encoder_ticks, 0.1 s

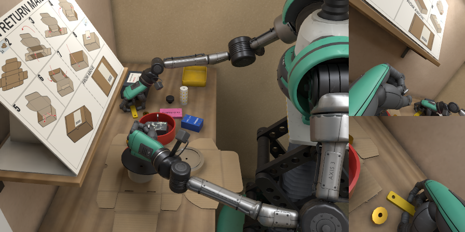R joints 44 16 -36 54 44 -47 -15, 636 -140 -5, 3 1 -100, 88 48 3, 12, tips 18 28 106, 18 66 107, 6 44 63, -10 42 56, -22 42 51. L joints -7 43 -2 109 128 -26 -13, 480 184 224, 22 -96 -17, -95 -18 -25, 0, tips 9 -38 125, 20 -38 72, 6 -37 71, -9 -37 59, -22 -38 55. Torso joints 319. Base. Camera 238 883 839, 17 -76 -62, -98 -22 0
2553,2233,1634,2662,2546,1517,1872,12,18,28,106,18,66,107,6,44,63,-10,42,56,-22,42,51,1969,2541,2020,3291,3509,1747,1896,0,9,-38,125,20,-38,72,6,-37,71,-9,-37,59,-22,-38,55,319,0,0,2048

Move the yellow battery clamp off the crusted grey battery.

2550,2244,1636,2696,2539,1495,1891,29,16,15,106,17,76,107,6,44,70,-10,40,60,-21,40,55,1968,2543,2020,3292,3508,1748,1896,0,9,-58,118,19,-35,72,6,-33,69,-9,-37,59,-22,-38,55,319,0,0,2048
